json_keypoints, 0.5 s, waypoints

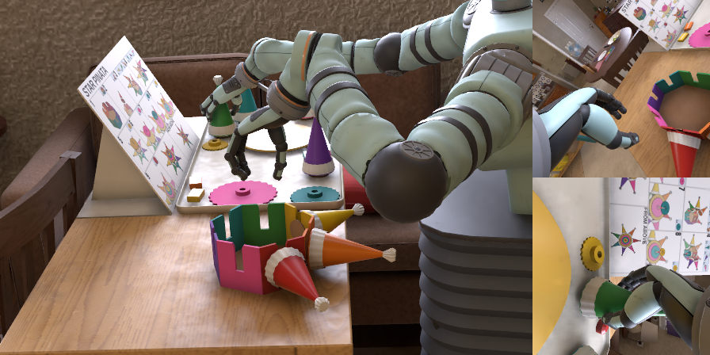R 705 -456 59, 35 -49 -80, 81 59 0, 47, tips 13 11 105, 18 70 106, 4 71 105. L 395 278 223, 0 0 -100, -100 5 0, 36, tips 13 -15 105, 18 -64 105, 3 -64 105. Base. Camera 39 1453 716, 26 -89 -38, -96 -26 -7
{"right": {"points": [663.3, -398.2, 155.3, 677.6, -476.1, 59.2, 732.2, -436.8, 58.9], "thumb": [12.8, 10.6, 104.7], "index": [17.6, 70.4, 105.8], "middle": [3.6, 70.5, 105.4]}, "left": {"points": [395.1, 277.7, 343.0, 367.1, 279.0, 223.0, 423.5, 276.1, 223.1], "thumb": [12.8, -14.8, 104.6], "index": [18.1, -63.9, 105.0], "middle": [3.3, -63.8, 105.2]}, "base": [0.0, 0.0, 0.000]}

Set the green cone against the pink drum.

{"right": {"points": [664.1, -399.4, 152.3, 687.0, -471.6, 56.3, 725.2, -444.1, 56.2], "thumb": [14.0, 28.2, 101.8], "index": [17.6, 60.0, 104.7], "middle": [3.5, 64.9, 104.5]}, "left": {"points": [394.1, 278.3, 343.2, 366.1, 279.6, 223.1, 422.5, 276.7, 223.2], "thumb": [12.6, -14.2, 104.6], "middle": [3.6, -63.3, 105.1]}}
